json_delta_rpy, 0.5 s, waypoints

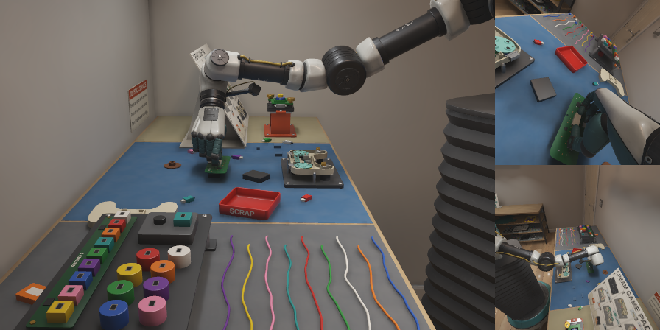R 565 -424 22, 0 0 -100, 53 85 0, 11, tips 17 28 106, 17 64 108, 6 44 68, -10 40 60, -21 40 55. Base. Camera 1012 551 372, -45 -84 -31, -88 48 0

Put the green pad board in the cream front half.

{"arm": {"position": {"x": -0.2, "y": -0.1, "z": 16.9}, "rotation": {"roll": 0.1, "pitch": 0.1, "yaw": 0.0}, "grip": 0.09, "thumb": {"thumb_x": -0.2, "thumb_y": 1.4, "thumb_z": -1.1}, "index": {"index_x": 0.1, "index_y": -3.4, "index_z": -1.8}, "middle": {"middle_x": 0.0, "middle_y": 1.0, "middle_z": -1.3}, "ring": {"ring_x": -0.1, "ring_y": 0.6, "ring_z": -0.5}, "little": {"little_x": 0.4, "little_y": 0.4, "little_z": -0.6}}}
